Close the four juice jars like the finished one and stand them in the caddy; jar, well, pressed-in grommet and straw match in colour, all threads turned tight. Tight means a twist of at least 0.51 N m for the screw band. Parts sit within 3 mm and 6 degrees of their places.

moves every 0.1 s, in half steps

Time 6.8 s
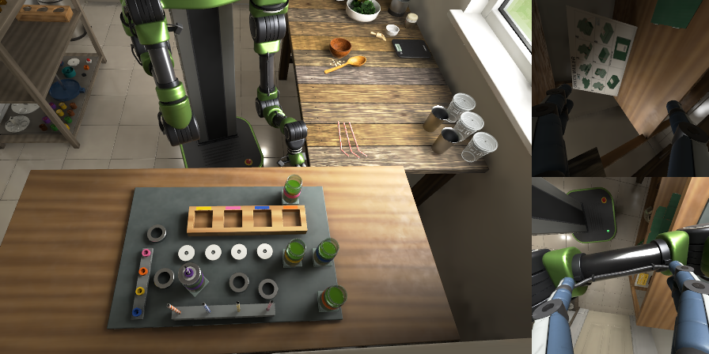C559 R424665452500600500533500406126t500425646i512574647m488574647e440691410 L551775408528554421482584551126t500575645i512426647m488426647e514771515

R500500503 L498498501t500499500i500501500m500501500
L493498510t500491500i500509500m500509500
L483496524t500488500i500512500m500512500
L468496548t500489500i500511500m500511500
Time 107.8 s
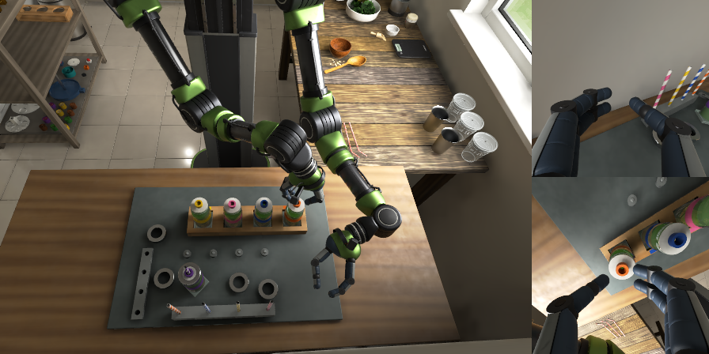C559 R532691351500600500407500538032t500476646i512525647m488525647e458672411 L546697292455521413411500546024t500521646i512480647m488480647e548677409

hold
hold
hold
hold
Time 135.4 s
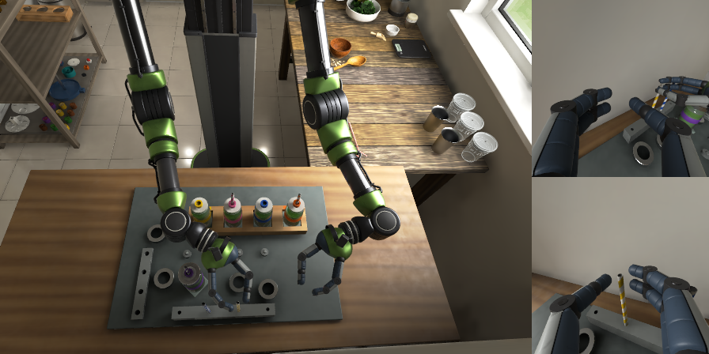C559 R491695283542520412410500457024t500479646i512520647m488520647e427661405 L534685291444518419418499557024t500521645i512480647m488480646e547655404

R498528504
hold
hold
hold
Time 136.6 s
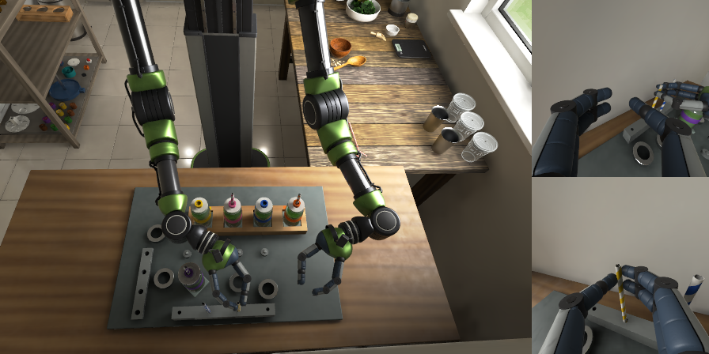C559 R491697283542520412410500457004t500488646i512509648m488510648e428660404 L534685291444518419418499557024t500521645i512480647m488480646e547655404

Rt500503498i500497498m500496498
Rt500505497i500497498m500495497
R498490504m500496498
R498478504t500506498
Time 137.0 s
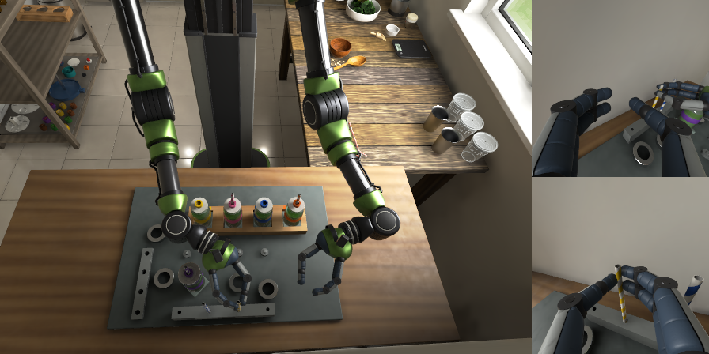C559 R491697283542521412410500457003t500488645i512508647m488509647e428661404 L534685291444518419418499557024t500521645i512480647m488480646e547655404

R497450502t500505499
R497414502
R493398510
R487404526500498500500
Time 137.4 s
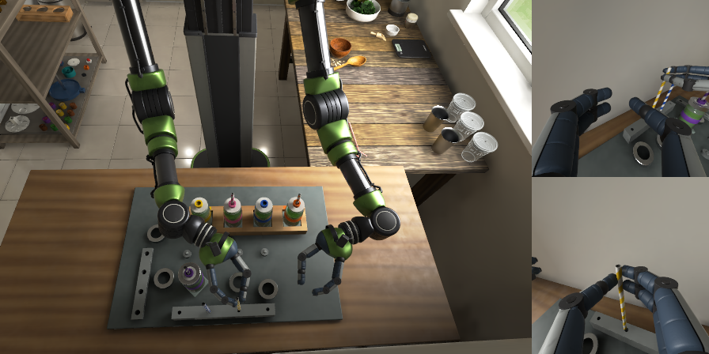C559 R491683283542521412410500457003t500489646i512509647m488509647e427663407 L534685291444518419418499557024t500521645i512480647m488480646e547655404

R476424549502496499500
R462438574499492498500
R451448594499490498500
R447454604499488498500
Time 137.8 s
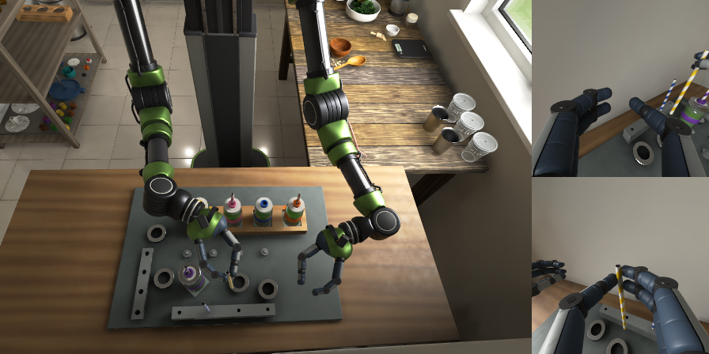C559 R484672297546521414412500453003t500489646i512509647m488509647e422669418 L534685291444518419418499557024t500521645i512480647m488480646e547655404

R446456607499488498500
R446458607500488500500
R448458606500488500500
R448460606498488501500
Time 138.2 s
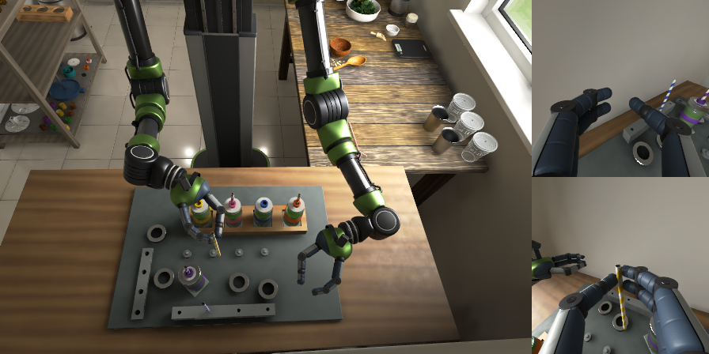C559 R476665313552521417415500447003t500489646i512509647m488509647e417674433 L534685291444518419418499557024t500521645i512480647m488480646e547655404

R447462609497488500500
R447466609499488498500
R447470609499488498500
R446476607499488498500
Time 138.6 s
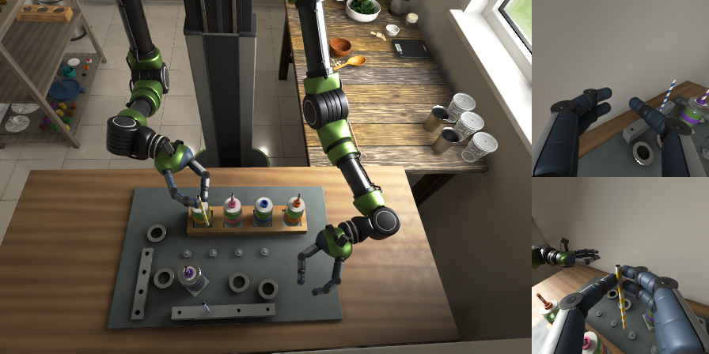C559 R466659335558521421419500441003t500489646i512509647m488509647e414676448 L534685291444518419418499557024t500521645i512480647m488480646e547655404

R454484597499490498500
R462490578500492500500
R473496556500494500500
R481500536
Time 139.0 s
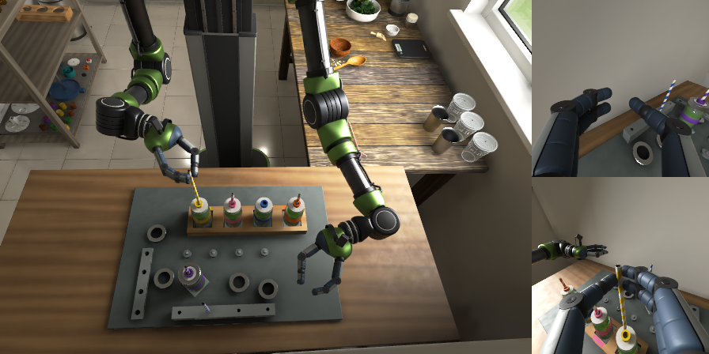C559 R460657348561521424422500437003t500489646i512509647m488509647e413676460 L534685291444518419418499557024t500521645i512480647m488480646e547655404

R489502523
R494502512499498498500
R496502508
R498502504
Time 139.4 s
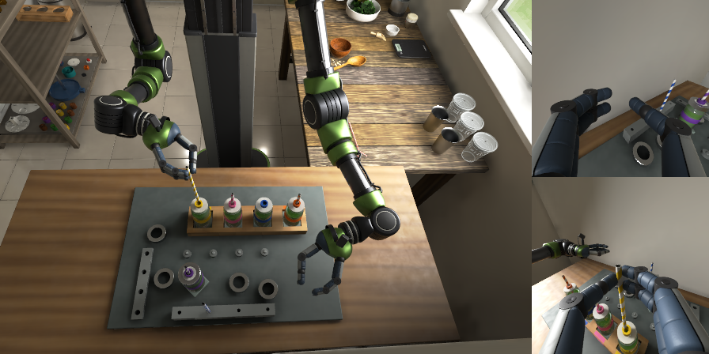C559 R459658350562520424423500436003t500489646i512509647m488509647e413676462 L534685291444518419418499557024t500521645i512480647m488480646e547655404

hold
hold
hold
hold
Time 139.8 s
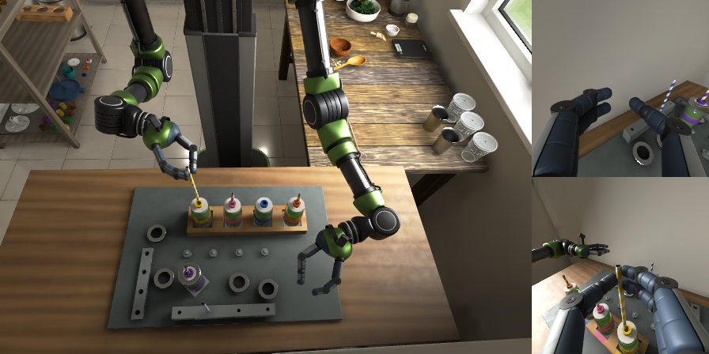C559 R459658350562520425423500436003t500489646i512509647m488509647e413676463 L534685291444518419418499557024t500521645i512480647m488480646e547655404

hold
hold
hold
R502504499500500503500
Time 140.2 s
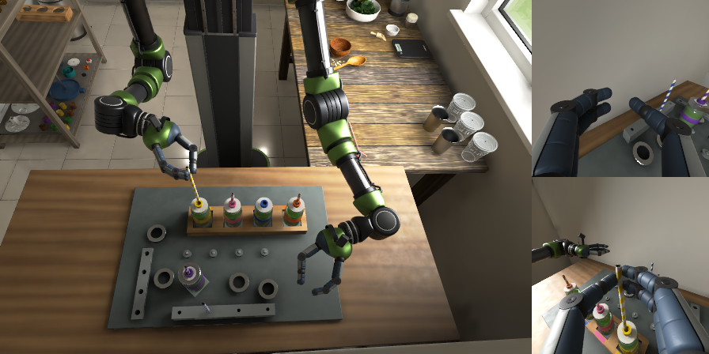C559 R459658350562520425423500436003t500489646i512509647m488509647e413676463 L534685291444518419418499557024t500521645i512480647m488480646e547655404

R503508498499500506500
R503512498
R502514499
R501518502498500501500
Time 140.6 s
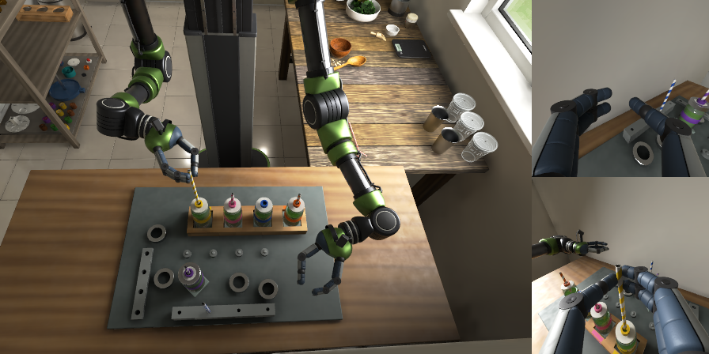C559 R459660349562522424423498436003t500489646i512509647m488509647e413676462 L534685291444518419418499557024t500521645i512480647m488480646e547655404

R500524503
R498536504
R498550504
R500568503
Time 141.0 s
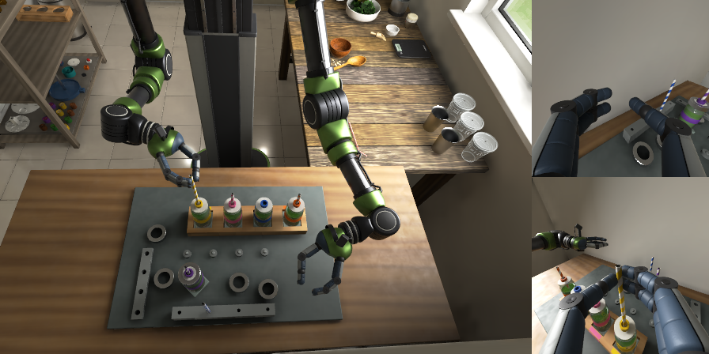C559 R459668349562521424423498436003t500489646i512509647m488509647e413676464 L534685291444518419418499557024t500521645i512480647m488480646e547655404

R498580501
R498586501
R497582502
R498574504
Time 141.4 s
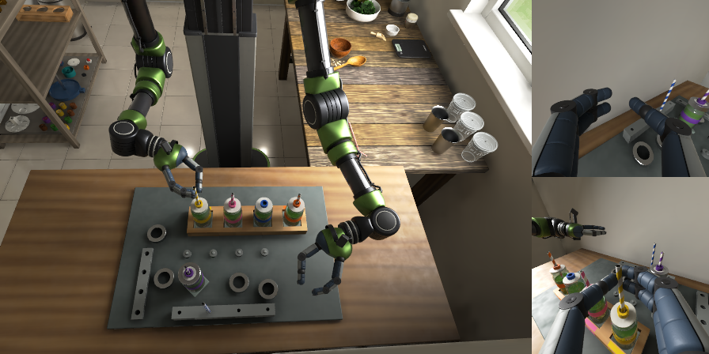C559 R459681349562521424423498436003t500489646i512509647m488509647e413675467 L534685291444518419418499557024t500521645i512480647m488480646e547655404

R498562504
R500546503
R498532501
R498518501
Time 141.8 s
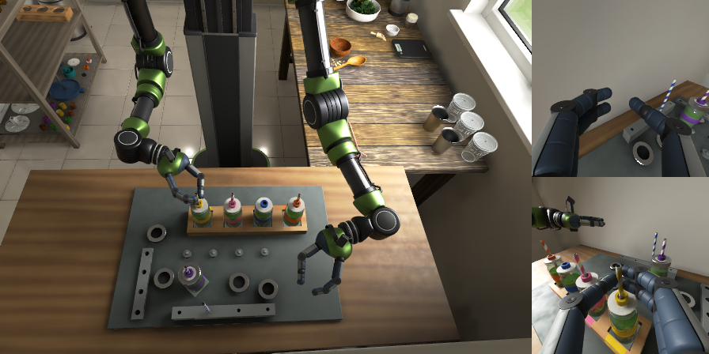C559 R459691349562521424423498436003t500489646i512509647m488509647e413675467 L534685291444518419418499557024t500521645i512480647m488480646e547655404

R498510501t500504498m500497499
Rt500501500i500499500m500499500
Rt500499500i500501500m500501500
Rt500498500i500502500m500502500
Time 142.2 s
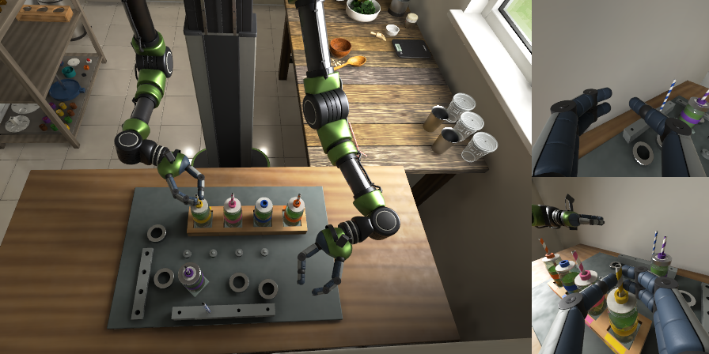C559 R459692349562521424423498436005t500488646i512510647m488510647e413675467 L534685291444518419418499557024t500521645i512480647m488480646e547655404

R500498503t500497500i500504500m500504500
Rt500496500i500505500m500505500
Rt500493500i500508500m500508500
hold
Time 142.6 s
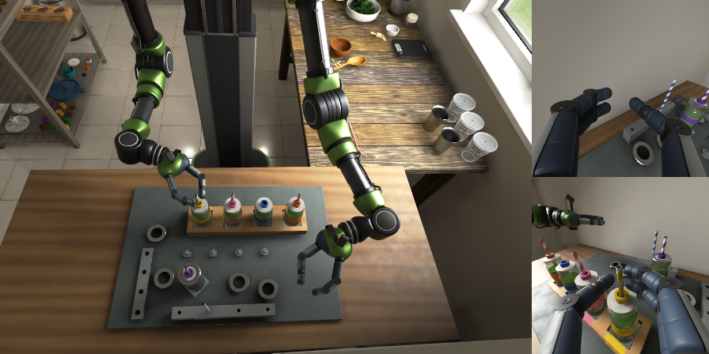C559 R459692349562521424423498436016t500482646i512516647m488516647e413675467 L534685291444518419418499557024t500521645i512480647m488480646e547655404

hold
hold
hold
hold
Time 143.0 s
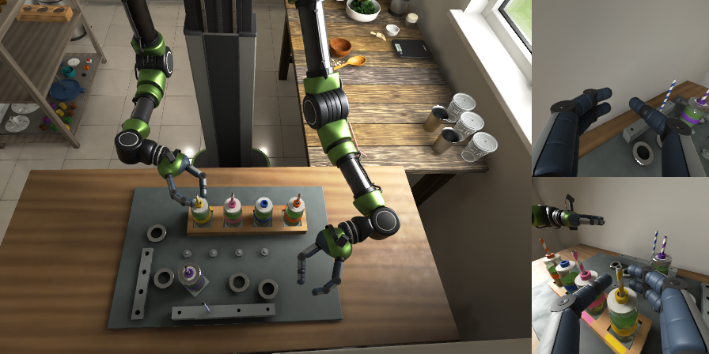C559 R459692349562521424423498436022t500480646i512519647m488519647e413675467 L534685291444518419418499557024t500521645i512480647m488480646e547655404

R500476503t500493500i500508500m500507500 L486494500
R497450502t500484500i500516500m500516500 L466492497
R493414500508504501500t500480500i500520500m500520500 L435492492
R483396497518510504500m500516499 L410494491500500497500
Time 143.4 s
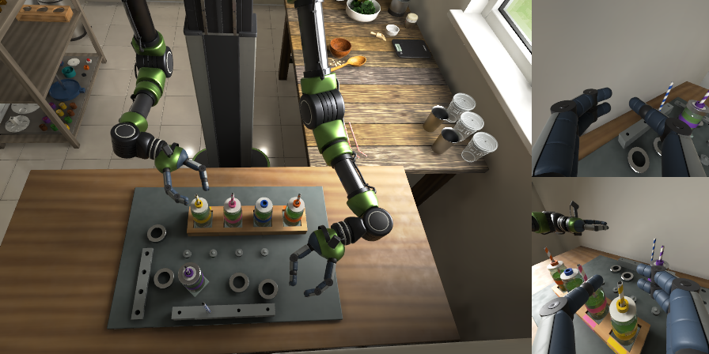C559 R459682349561524424422499437053t500464646i512534647m488534647e413675467 L527684290444518419418499557024t500521645i512480647m488480646e544656404

R469404490536518509500m500509499 L391494489
R454428486551526513500 L385494486
R444460481560532516500 L381496484502500499500
R442484480564536518500 L381496484
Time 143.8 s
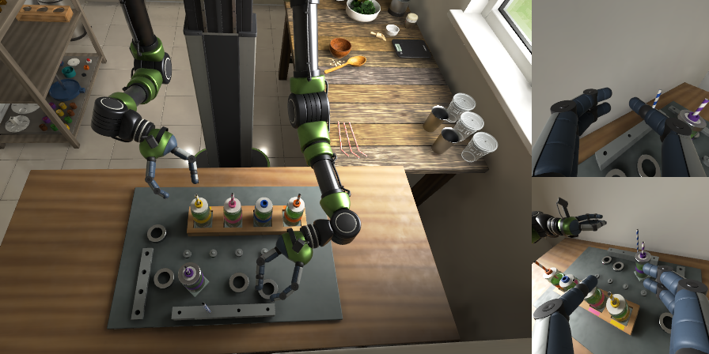C559 R450671346545552427413509452063t500459646i512539647m488540647e413676460 L506683287444519419418500557024t500521645i512480647m488480646e535659406

R443504479567536518500 L381496484
R443516479567536518500 L384498485
R442526477567536518500 L386500485500500497500
R441534479567536518500 L393502488
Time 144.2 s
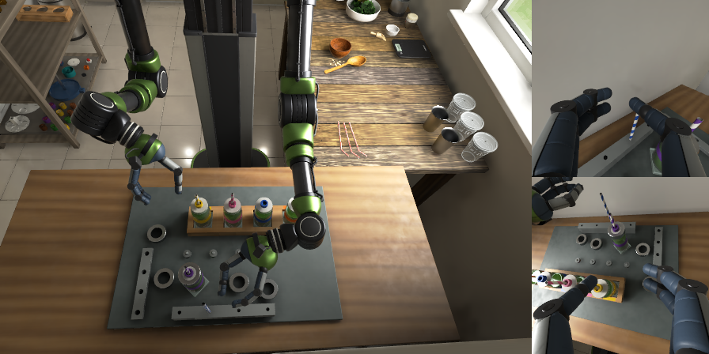C559 R440675342523582448403513477064t500459646i512539647m488540647e413676444 L485683283445520419418500557024t500521645i512480647m488480646e527659404

R442540477567536518500 L413502491
R442544477567536518500 L435502495
R444552476567534518500 L459502497
R448560478562532517500 L474502499
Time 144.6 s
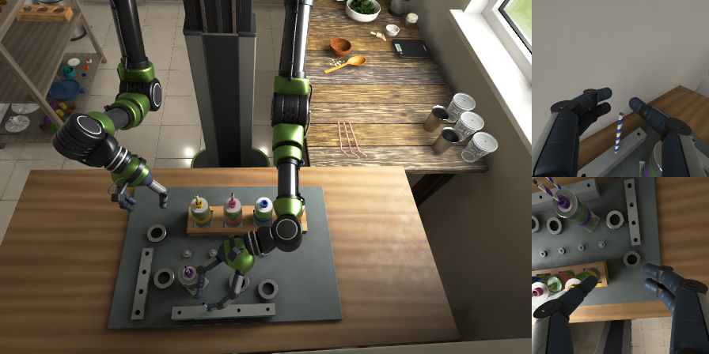C559 R428684339506598484400506503064t500459646i512539647m488540646e412672427 L474684282445521419417501556024t500521645i512480647m488480646e522658403

R461562486546524514500 L488502501
R477556495527514507500 L494502502
R490536500511506505500 L498500504
R497516502
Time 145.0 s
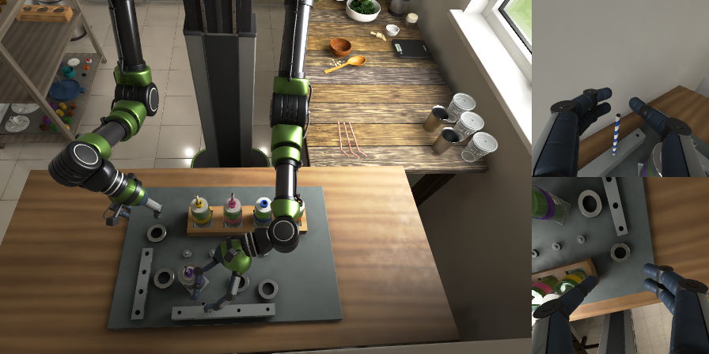C559 R424693337500600500401500513064t500459646i512539647m488540646e411670420 L472685282445521419418500557024t500521645i512480647m488480646e521657402

hold
hold
hold
hold
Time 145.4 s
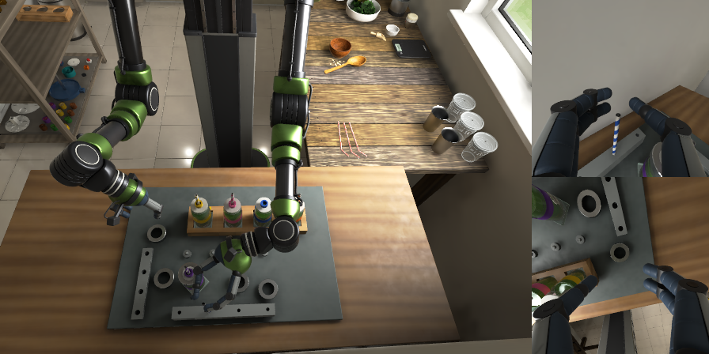C559 R424694337499600500401499513064t500459646i512539647m488540646e411670420 L472685282445521419418500557024t500521645i512480647m488480646e521657402

hold
R503498500
hold
hold
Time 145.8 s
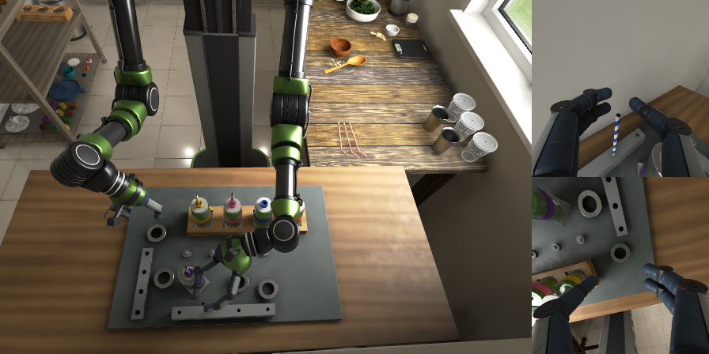C559 R424694337499600500401499513064t500459646i512539647m488540646e411670420 L472685282445521419418500557024t500521645i512480647m488480646e521657402

hold
L501518502
L500538500501500502500
L500556500
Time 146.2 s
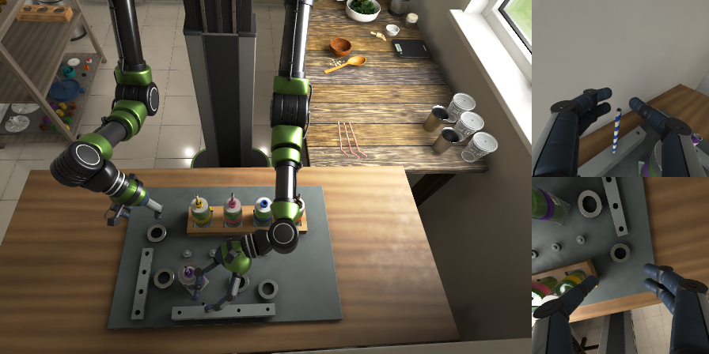C559 R424694337499600500401499513064t500459646i512539647m488540646e411670420 L472689281445521419418500557024t500521645i512480647m488480646e521656401

L501560502
L501548504
L501528504
hold
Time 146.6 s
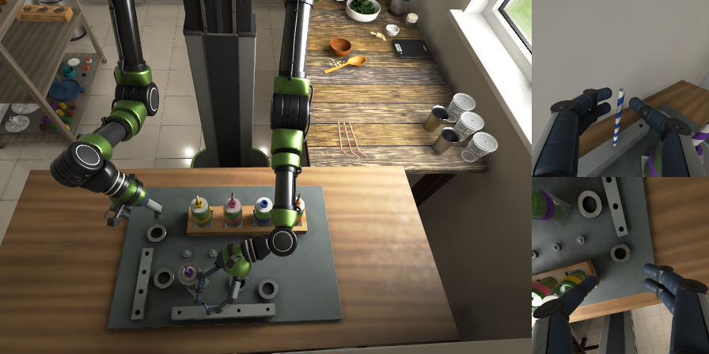C559 R424694337499600500401499513064t500459646i512539647m488540646e411670420 L472697281445520419418500557024t500521645i512480647m488480646e521653397

hold
hold
Lt500496500i500504500m500504500
Lt500495500i500505500
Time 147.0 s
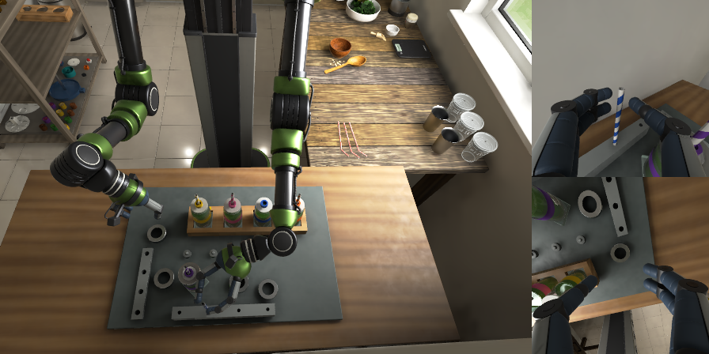C559 R424694337499600500401500513064t500459646i512539647m488540646e411670420 L472697282445521419418500557021t500519645i512481647m488481646e521653397

Li500505500m500504500
Lt500495500i500505500m500504500
Lt500495500i500505500m500504500
Lt500495500i500505500m500504500
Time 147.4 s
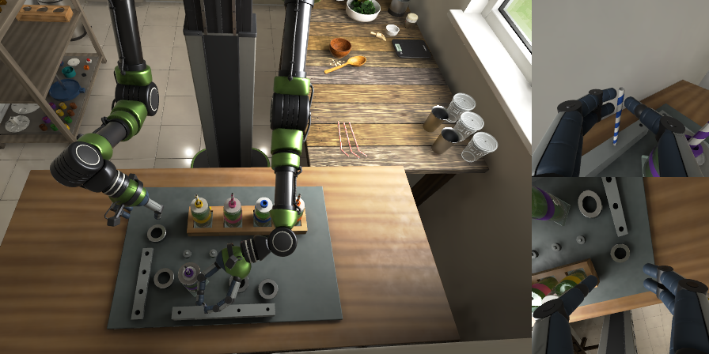C559 R424694337499600500401500513064t500459646i512539647m488540646e411670420 L472697281445521419418500557010t500513645i512487647m488486646e521653397

Lt500495500i500505500m500504500
Lt500495500i500505500m500504500
Lt500499500i500501500m500504500
Lt500499500i500502499m500501500
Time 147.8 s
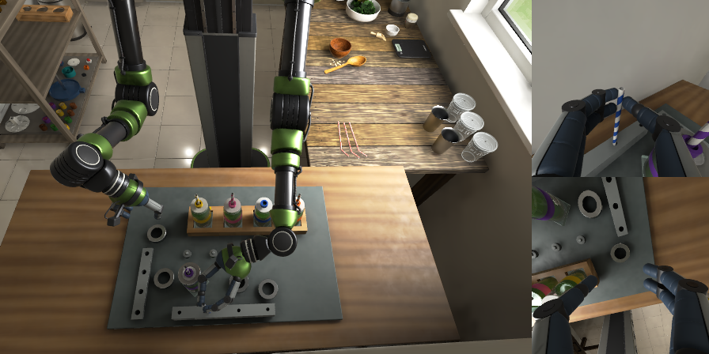C559 R424694337499600500401500513064t500459646i512539647m488540646e411670420 L472697281445521419418500557005t500511646i512489647m488489647e521653397

Lt500496498i500504498m500502499
Lt500494498i500505498
L500496503m500503499
L500484503t500495498
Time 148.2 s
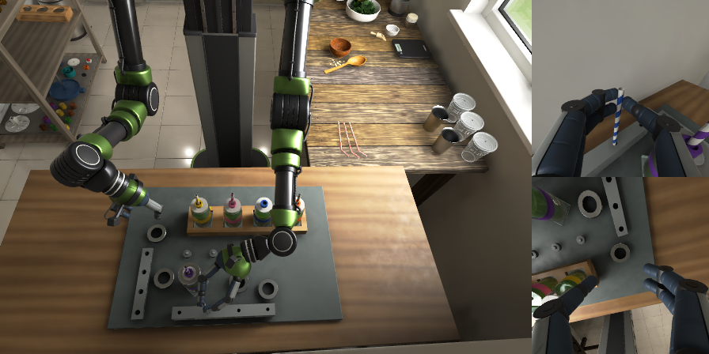C559 R424694337499600500401500513064t500459646i512539647m488540646e411670420 L472697281445521419418500557004t500510646i512490647m488489647e521653397

L500466503
L501432502
L502404506
L510400520
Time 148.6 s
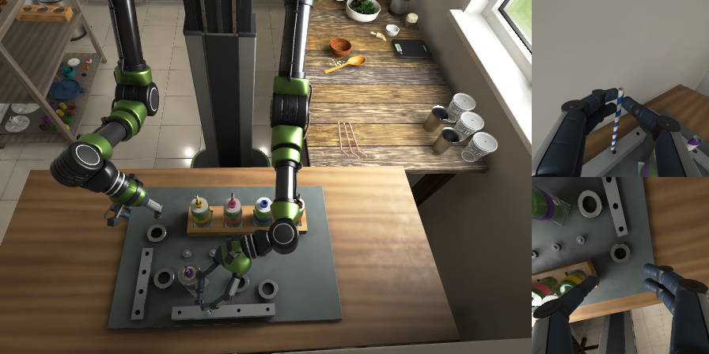C559 R424694337500600500401500513064t500459646i512539647m488540646e411670420 L472685282445521419418500557004t500510645i512490647m488489647e521656401

L519416540
L533436567
L547446590
L554452604
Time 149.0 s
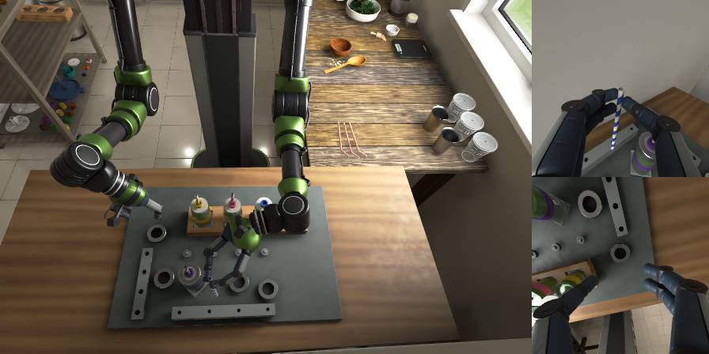C559 R424694337500600500401500513064t500459646i512539647m488540646e411670420 L479674294445521419417500556004t500510645i512490647m488489647e523664413

L556454610
L556458610
L555460611
L555460611
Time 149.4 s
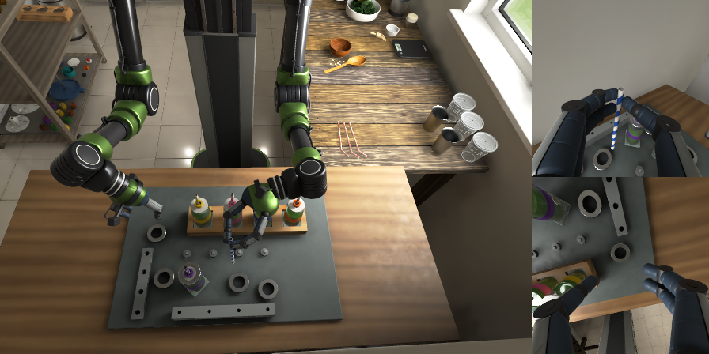C559 R424694337500600500401500513064t500459646i512539647m488540646e411670420 L489666313445521419417500556004t500510645i512490647m488489647e526672431

L555460611
L556462610
L556466610
L556470610
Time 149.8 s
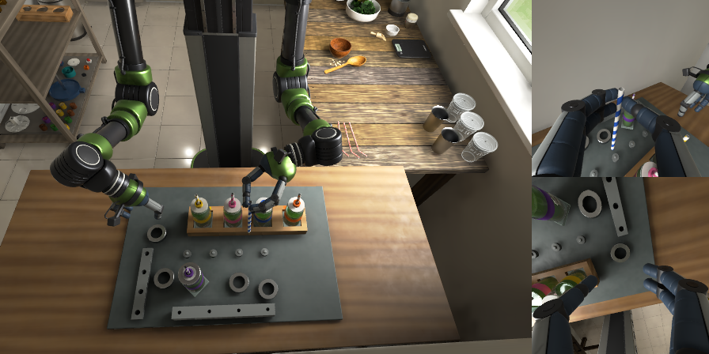C559 R424694337500600500401500513064t500459646i512539647m488540646e411670420 L497660330445521419417500556004t500510645i512490647m488489647e526675446

L555476608
L546484592m500504498
L536492575500500500500
L525496549
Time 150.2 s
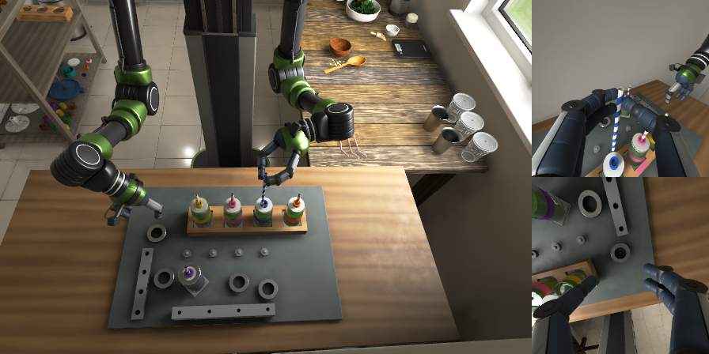C559 R424694337500600500401500513064t500459646i512539647m488540646e411670420 L507657349445521419417500556003t500510645i512490647m488489646e523676458

L515500531
L509502516
L504504509
L502502506
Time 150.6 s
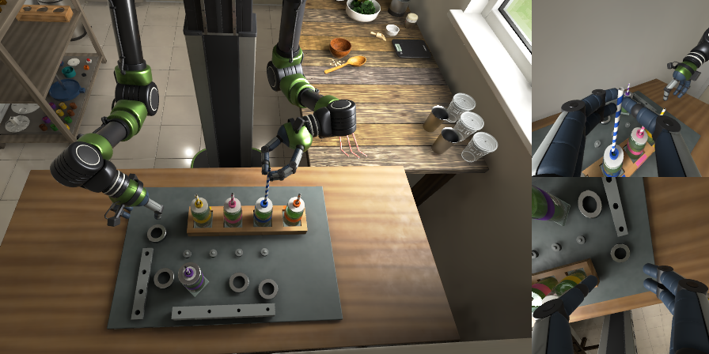C559 R424694337499600500401499513064t500459646i512539647m488540646e411670420 L508658351445521419417500556003t500510645i512490647m488489646e522676461

hold
hold
hold
L498504501
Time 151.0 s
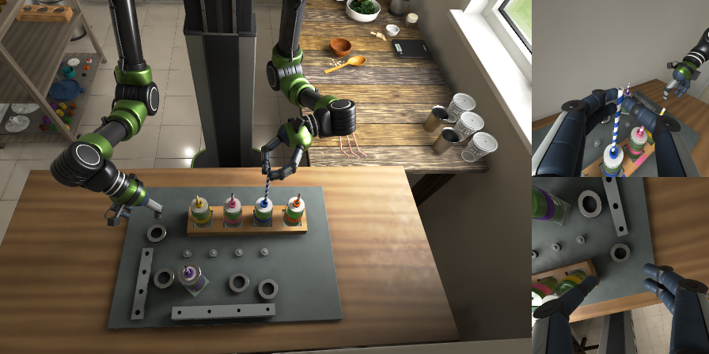C559 R424694337499600500401499513064t500459646i512539647m488540646e411670420 L508658352445521419417500556003t500510645i512490647m488489646e522676461

L496510501503500500500
L496512501
L498514501
L500518503
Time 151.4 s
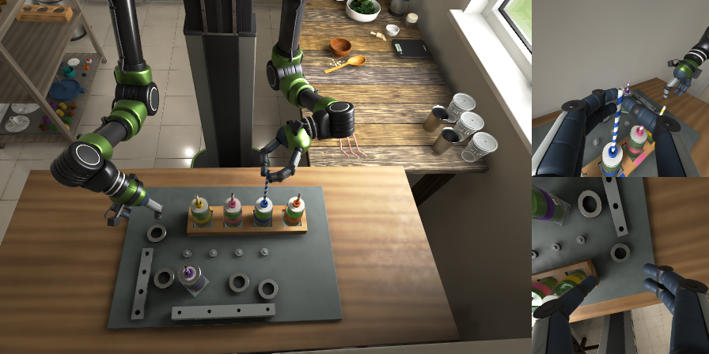C559 R424694337499600500401499513064t500459646i512539647m488540646e411670420 L508660351445522420417499556003t500510645i512490647m488489646e522676462

L500524503
L500536503
L500550503
L500568503
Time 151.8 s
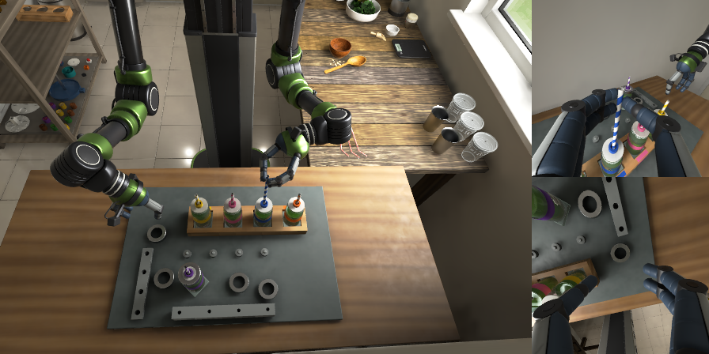C559 R424694337499600500401499513064t500459646i512539647m488540646e411670420 L508667351445522420417499556003t500510645i512490647m488489646e521676464

L500580503
L501586502
L501584502
L501574502
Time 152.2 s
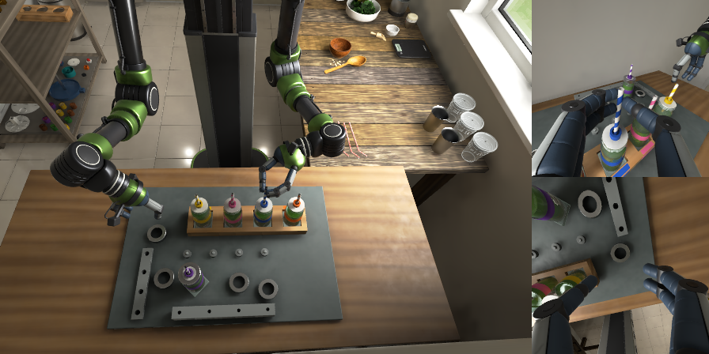C559 R424694337499600500401499513064t500459646i512539647m488540646e411670420 L508683351445522420417499556003t500510645i512490647m488489646e520676466

L500562503
L500546503
L500532503
L500518503
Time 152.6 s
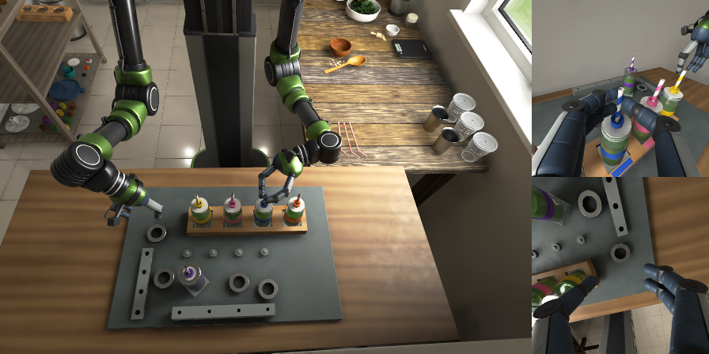C559 R424694337499600500401499513064t500459646i512539647m488540646e411670420 L508691351445522419417499556003t500510645i512490647m488489646e520676466

L500510503t500497499i500503499m500503499
Lt500499500i500501500m500501500
Lt500501500i500499500m500499500
Lt500502500i500498500m500498500
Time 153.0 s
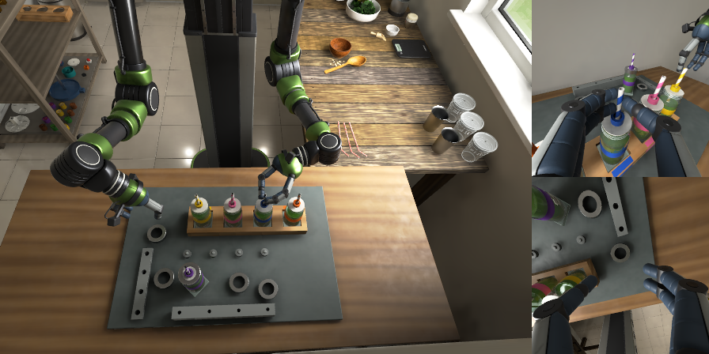C559 R424694337499600500401499513064t500459646i512539647m488540646e411670420 L508692351445522420417499556006t500511646i512489647m488488647e520676466

Lt500503500i500496500m500496500
Lt500504500i500495500m500495500
Lt500508500i500493500m500493500
Lm500496500
